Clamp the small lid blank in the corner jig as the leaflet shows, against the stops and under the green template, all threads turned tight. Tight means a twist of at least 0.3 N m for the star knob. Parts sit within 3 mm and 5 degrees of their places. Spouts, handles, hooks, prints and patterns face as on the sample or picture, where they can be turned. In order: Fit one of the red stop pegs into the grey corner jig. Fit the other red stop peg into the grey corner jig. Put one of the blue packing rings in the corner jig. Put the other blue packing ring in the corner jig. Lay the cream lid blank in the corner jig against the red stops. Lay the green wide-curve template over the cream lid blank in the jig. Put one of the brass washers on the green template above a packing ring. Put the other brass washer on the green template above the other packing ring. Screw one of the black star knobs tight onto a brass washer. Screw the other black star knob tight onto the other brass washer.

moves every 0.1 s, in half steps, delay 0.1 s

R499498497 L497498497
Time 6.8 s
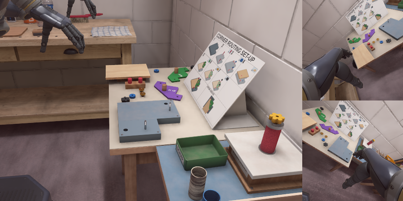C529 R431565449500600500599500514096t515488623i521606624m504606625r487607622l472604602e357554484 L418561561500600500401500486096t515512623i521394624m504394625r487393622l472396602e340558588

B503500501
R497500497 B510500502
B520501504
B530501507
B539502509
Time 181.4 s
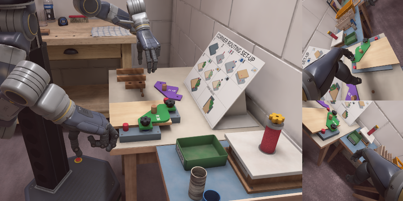C529 R466606378500600500592500540056t514512624i524582625m506583625r490540566l478539559e395601400 L496595495500600500452500588080t515501624i524406625m507405625r490460566l479461559e485578588

hold
hold
hold
hold
hold
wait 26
done
